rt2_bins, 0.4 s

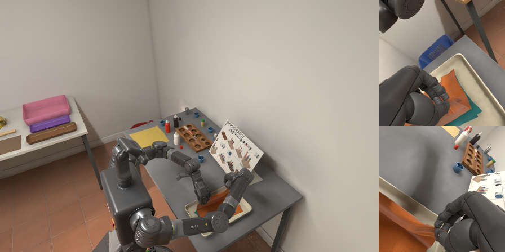R 594 -45 101, 0 1 -100, -1 100 1, 0, tips 15 43 122, 21 56 125, 4 56 124, -13 53 122, -28 54 109. L 389 -47 102, 1 -2 -100, -1 100 -2, 0, tips 17 -46 122, 21 -59 125, 4 -57 124, -13 -54 122, -27 -55 109. Base. Camera -76 -811 1281, 38 72 -58, 87 -49 -2

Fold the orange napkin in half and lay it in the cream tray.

0 128 113 121 128 128 128 255 128 128 128 128 128 128 128 128 128 128 128 128 128 128 128 128 113 120 128 128 128 255 128 128 128 128 128 128 128 128 128 128 128 128 128 128 128 128 128 128
